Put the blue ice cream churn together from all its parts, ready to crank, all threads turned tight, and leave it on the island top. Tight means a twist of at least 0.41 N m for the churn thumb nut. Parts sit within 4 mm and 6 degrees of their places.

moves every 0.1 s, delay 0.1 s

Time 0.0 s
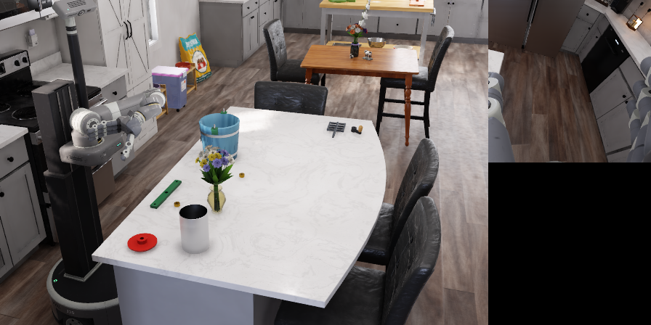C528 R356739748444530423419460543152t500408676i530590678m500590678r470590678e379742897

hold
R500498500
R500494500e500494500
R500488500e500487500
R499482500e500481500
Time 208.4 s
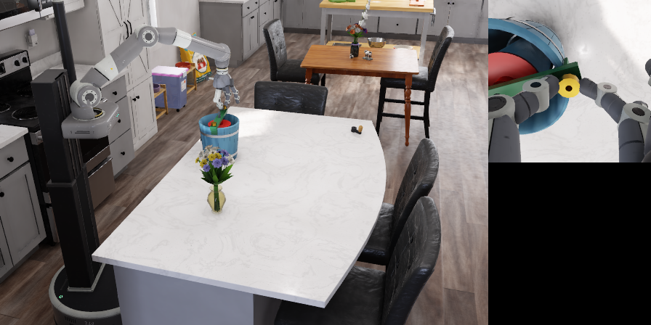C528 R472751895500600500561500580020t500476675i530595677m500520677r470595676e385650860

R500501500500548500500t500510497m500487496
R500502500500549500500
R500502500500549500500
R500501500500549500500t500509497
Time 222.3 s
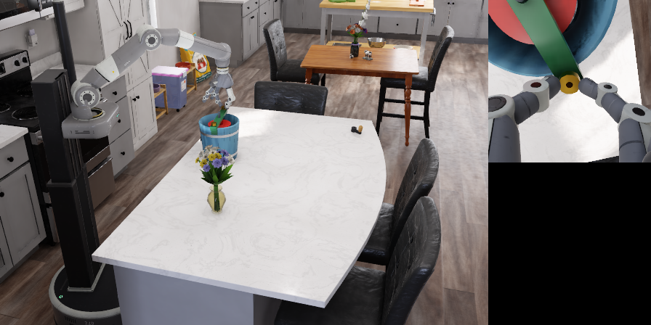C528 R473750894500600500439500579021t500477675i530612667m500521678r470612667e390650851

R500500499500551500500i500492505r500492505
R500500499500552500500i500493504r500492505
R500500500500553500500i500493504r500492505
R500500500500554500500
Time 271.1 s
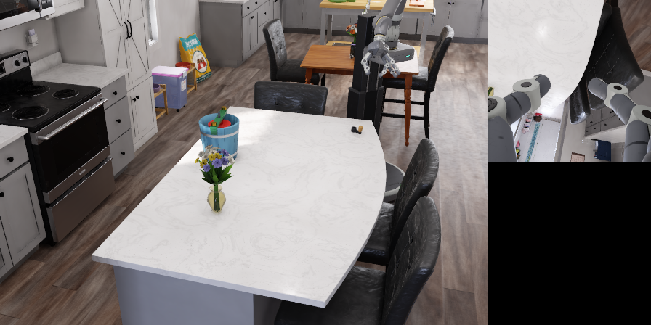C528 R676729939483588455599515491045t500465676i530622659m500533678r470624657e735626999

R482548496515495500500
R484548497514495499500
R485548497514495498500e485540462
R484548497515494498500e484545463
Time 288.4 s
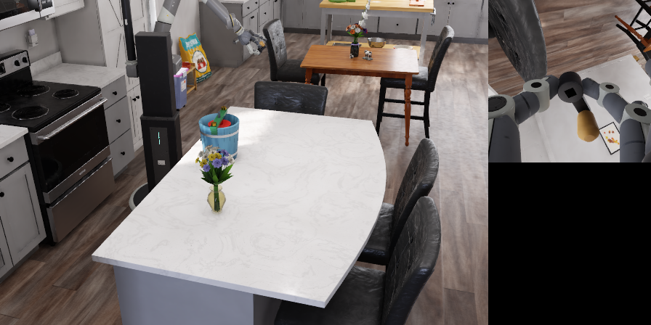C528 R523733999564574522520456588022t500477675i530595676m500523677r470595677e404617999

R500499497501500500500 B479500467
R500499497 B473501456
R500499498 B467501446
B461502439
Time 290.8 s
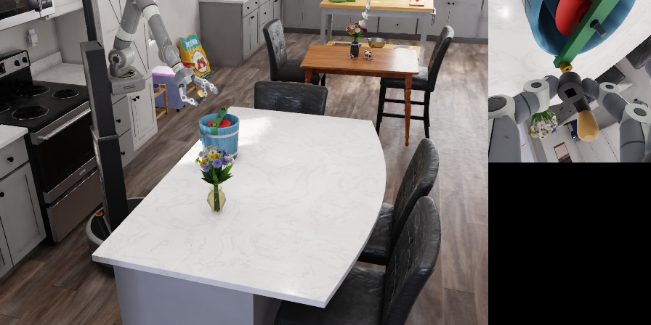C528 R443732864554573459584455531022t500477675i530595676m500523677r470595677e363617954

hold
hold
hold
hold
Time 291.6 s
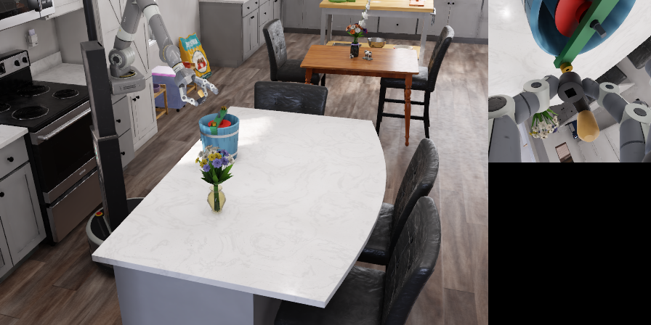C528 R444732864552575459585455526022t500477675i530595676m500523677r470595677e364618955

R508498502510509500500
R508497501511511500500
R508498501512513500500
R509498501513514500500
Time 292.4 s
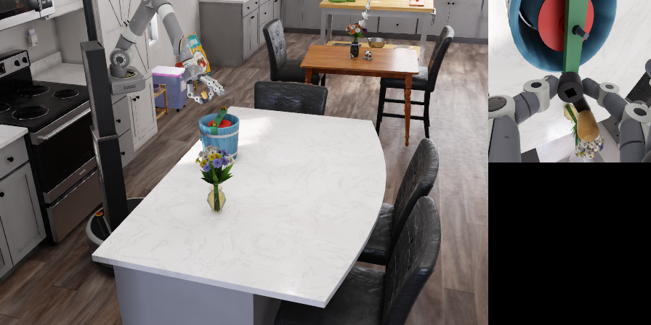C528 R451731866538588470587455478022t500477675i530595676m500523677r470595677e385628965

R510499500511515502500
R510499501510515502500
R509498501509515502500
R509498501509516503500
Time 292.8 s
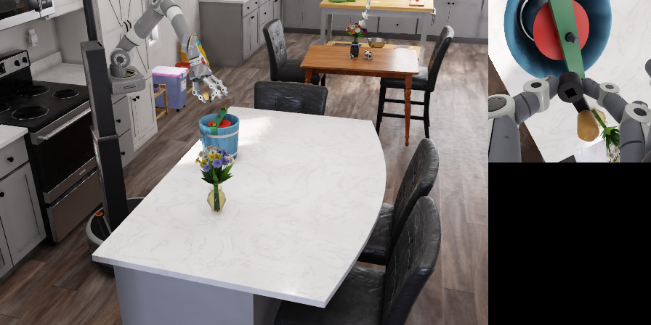C528 R456731867528593477580464451022t500477675i530595676m500523677r470595677e394636966

R510498500509516503500
R510499500509516503500
R509499501508516504500
R509498501508515504500
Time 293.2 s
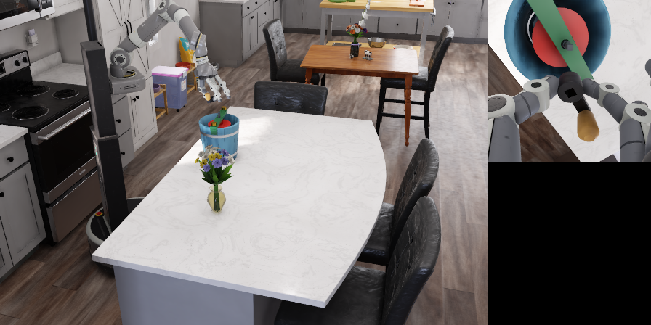C528 R460730867518597484566476429022t500477675i530595676m500523677r470595677e402644963

R510498501507516504500
R510498501507516504500
R510499501507516505500
R509499501506516505500
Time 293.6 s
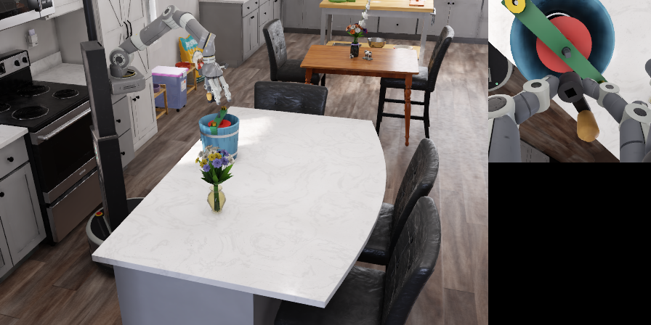C528 R464729868508599492548489413022t500477675i530595676m500523677r470595677e407653957

R509499501505515505500
R507503501504511504500
R504509500503507502500
R502509500e505510497
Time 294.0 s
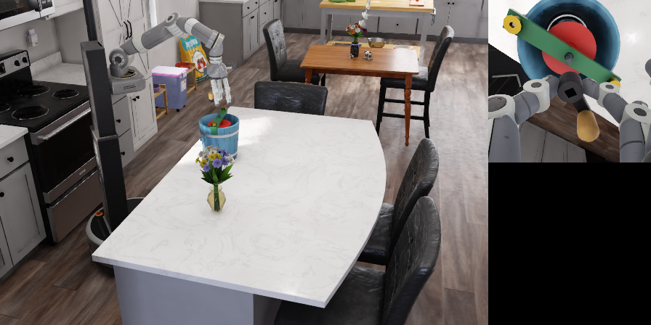C528 R467731868500600498529498404022t500477675i530595676m500523677r470595677e410660950

R501504501500501500500e503505501
Re501501501
hold
hold
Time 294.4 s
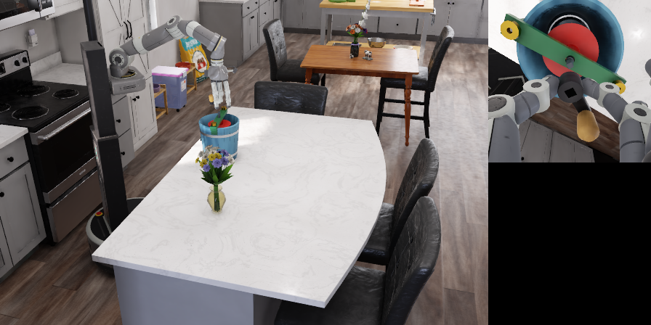C528 R467732869500600499527499404022t500477675i530595676m500523677r470595677e411661951

R501503500500502500500
R502507502500504500500
R502514502500504501500
R500519500
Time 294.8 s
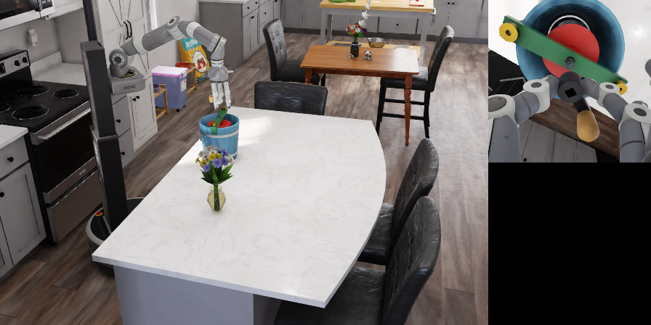C528 R468735869500600499524499403022t500477675i530595676m500523677r470595677e412663951

R499520499
R499518500
R500512501
hold
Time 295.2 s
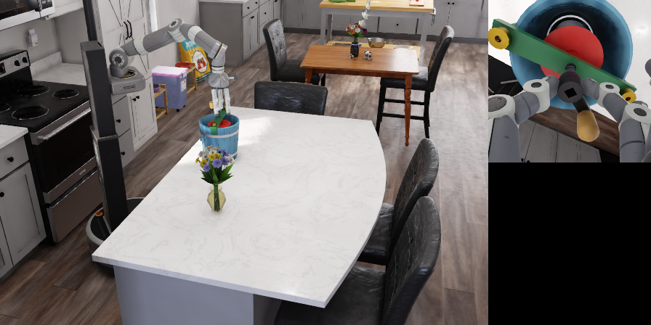C528 R468743869499600499523499403022t500477675i530595676m500523677r470595677e414666951

hold
hold
R500500500
R500502500
R500504500
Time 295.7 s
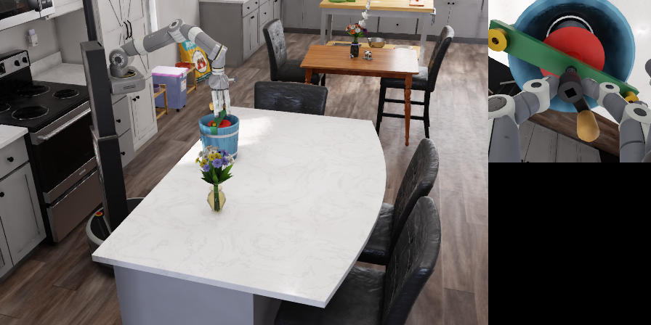C528 R468744869499600499523499403022t500477675i530595676m500523677r470595677e414666951

R499505500
R499506500
R500506500
R500505500
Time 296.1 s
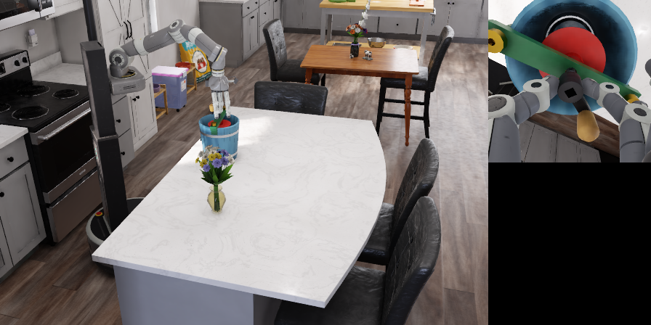C528 R468746869499600499523499403022t500477675i530595676m500523677r470595677e414667951

R500505500
R500505500
R499505500
R499505501
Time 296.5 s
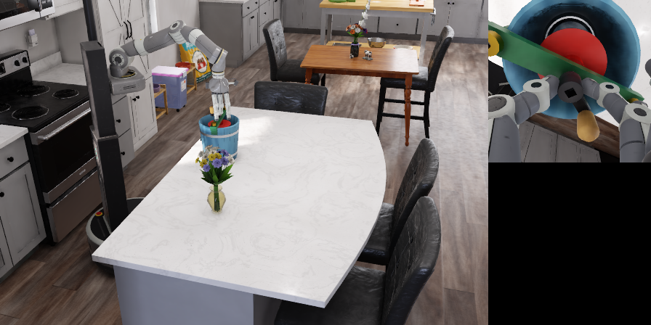C528 R468749869499600499523499403022t500477675i530595676m500523677r470595677e414668951

R500505501
hold
R500502500
R500502500
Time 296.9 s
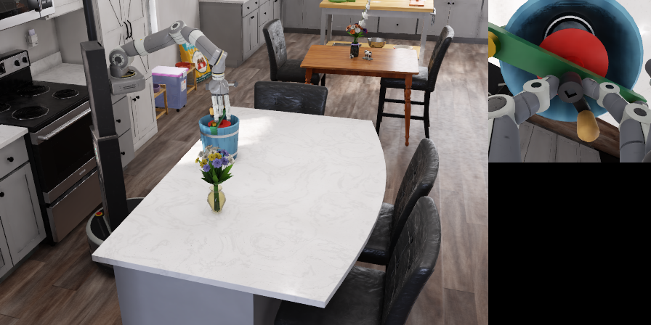C528 R468750869499600498523498403022t500477675i530595676m500523677r470595676e415668952

hold
hold
R500502500501494500500
R500502500501488500500
R500501500501484500500e498498499
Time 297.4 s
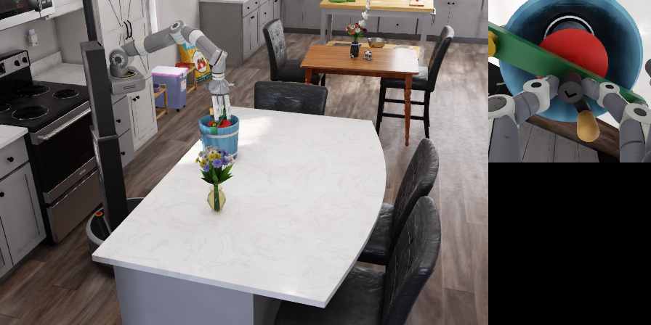C528 R468750869499600498529498404022t500477675i530595676m500523677r470595676e414668952

R499501501500483500500
R499501501500484500500
R499501500500484500500
R500501500501483500500
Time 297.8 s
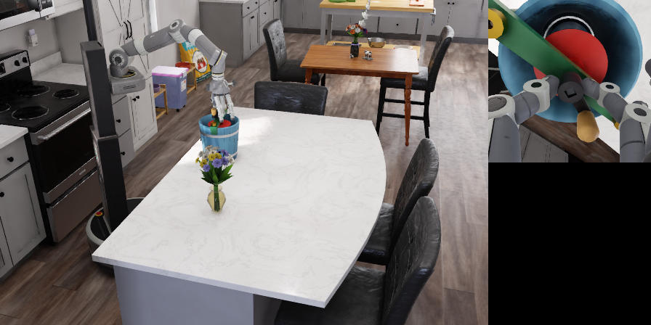C528 R468751869500600498551498414022t500477675i530595676m500523677r470595676e413666951

R500501501501483500500
R500501500500484500500
R499501500500485500500
R499501500500489500500
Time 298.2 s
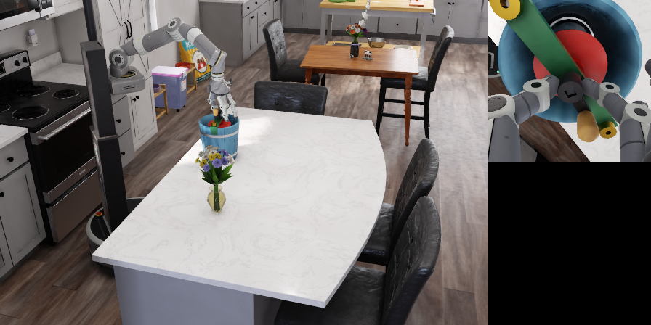C528 R468751869500600498571498430022t500477675i530595676m500523677r470595676e412663950

hold
hold
Rt500521492m500463482
Rt500509497m500483494
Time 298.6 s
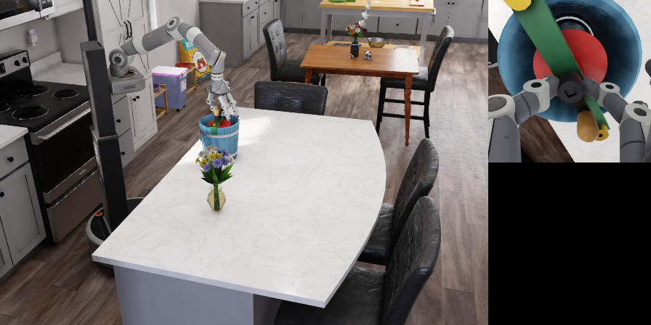C528 R467750869501600498576498435024t500476675i530595676m500524678r470595676e411663950

Rt500499500m500500501
Rt500498500m500502500
Rt500497500m500502500
Rt500496500m500503500
Rt500492500i500512494m500506500r500512494
Ri500517491m500506500r500517491
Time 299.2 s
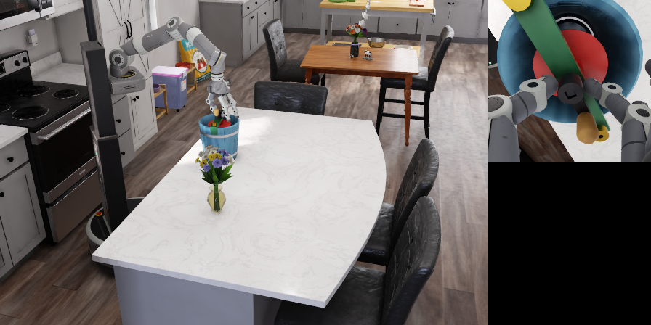C528 R467751869501600498576498435033t500471675i530597675m500528678r470598675e412663950

Ri500517490m500504500r500517490
Ri500516489m500501500r500514490
R500499500i500513490r500511491
R500492500i500510492r500510492
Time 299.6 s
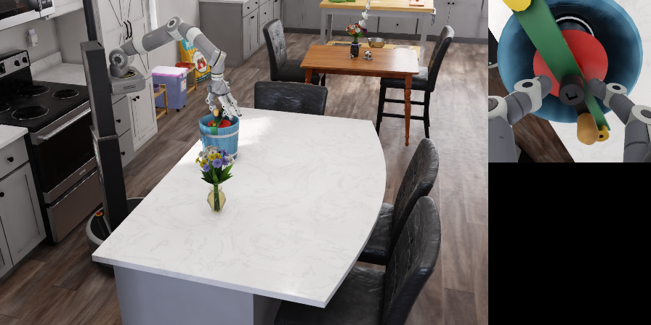C528 R467751869501600498576498434041t500467675i530619662m500532678r470618663e412663950

R500481500r500507494
R499472500
R497467502500500499500e494487505
R490466507497500496500i500501499r500503497
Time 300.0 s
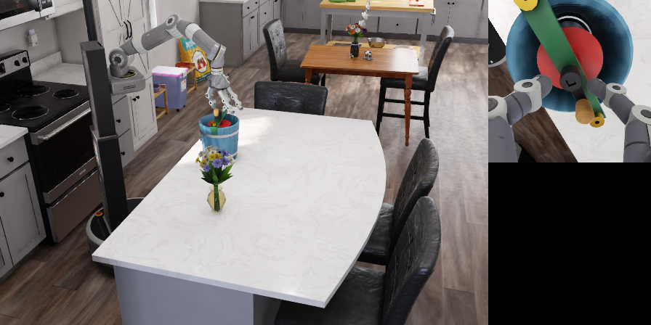C528 R467740869501600498576498435042t500466675i530624657m500532678r470621660e409658950

R483467514494500493500r500505496
R476474520493500491500
R473482521492500489500r500502498
R473487520492500489500
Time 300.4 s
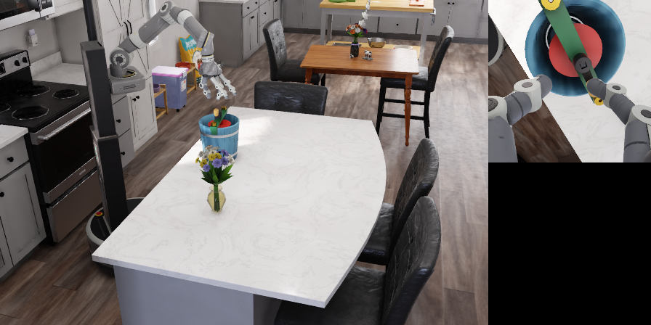C528 R458728876516598488574480436042t500466675i530624657m500532678r470625657e398640967

R471487522491500488500
R469486523491500488500e450462535
R470487522492500489500
R474490519493500491500
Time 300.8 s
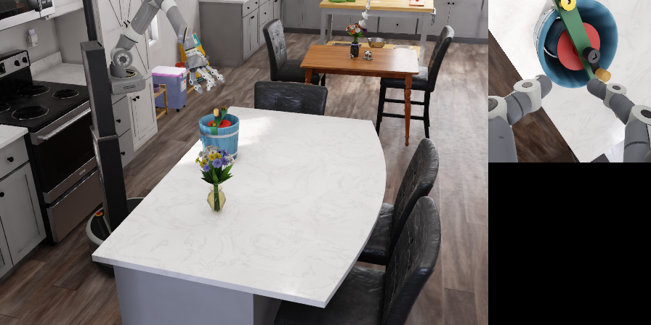C528 R445722885534591476568458440042t500466675i530625657m500532678r470624657e376623981

R480493514494500493500
R485495511495500495500
R492497506497500497500
R498499502
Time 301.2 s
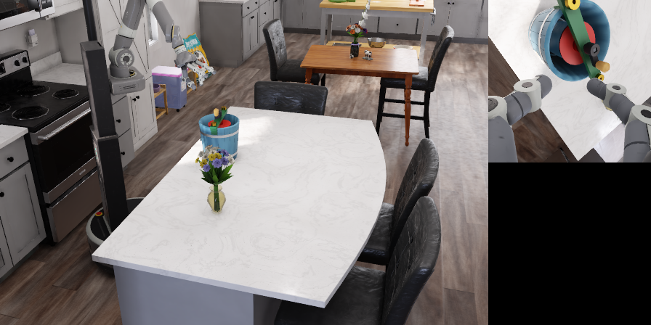C528 R438720890543585469564447444042t500466675i530625657m500532678r470624657e359615983

hold
hold
hold
hold
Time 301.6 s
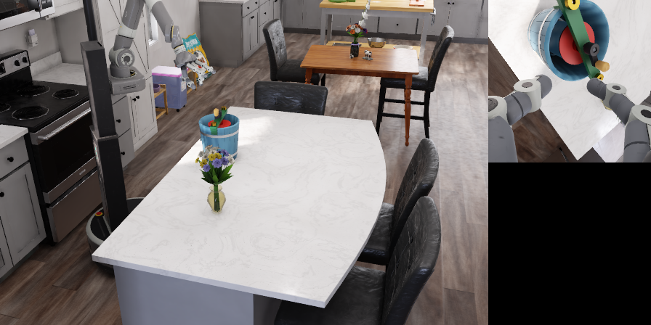C528 R439720890542585469564448443042t500466675i530625657m500532678r470624657e360615983

hold
R501501501
hold
hold
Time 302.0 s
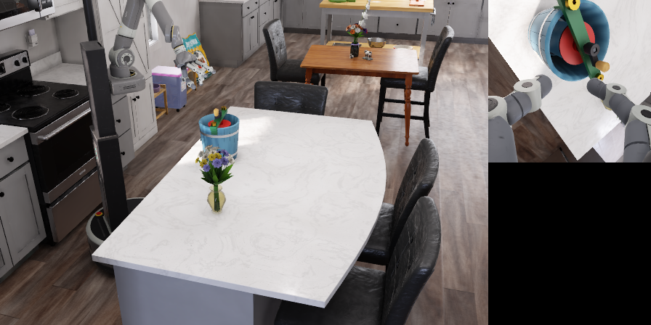C528 R439720890542585469564448443042t500466675i530625657m500532678r470624657e360615984

hold
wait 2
R499499500
hold
hold
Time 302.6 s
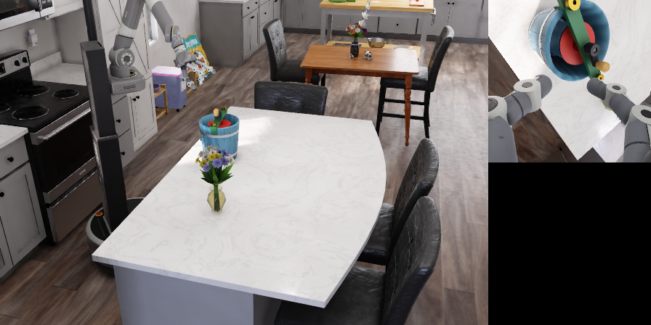C528 R439720890542585469564448443042t500466675i530625657m500532678r470624657e360615984

hold
hold
hold
hold
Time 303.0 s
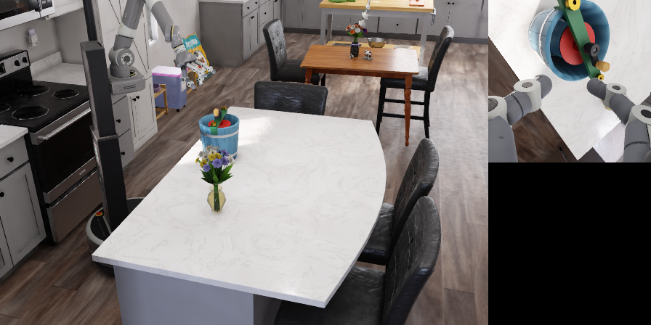C528 R439720890542585469564448443042t500466675i530625657m500532678r470624657e360615984

hold
hold
hold
hold
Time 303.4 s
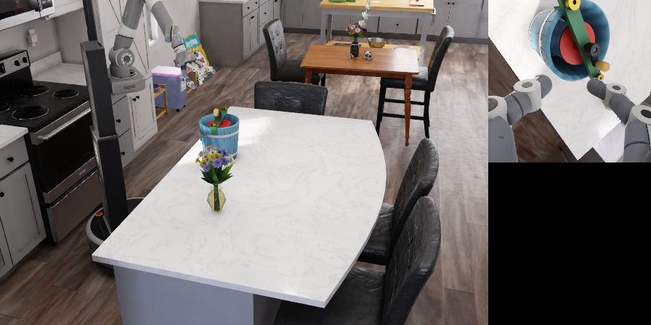C528 R439720890542585469564448443042t500466675i530625657m500532678r470624657e360615984

done
